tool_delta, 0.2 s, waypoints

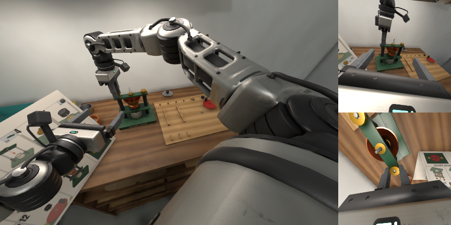R -246 313 454, 0 100 0, -2 0 -100, 24. L -208 260 260, 10 17 98, 99 0 -10, 106. Base. Head -44 44. Camera 501, 0 69 72, 100 0 0

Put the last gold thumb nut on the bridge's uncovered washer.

R501500501500500500510 L500500500 B500500500
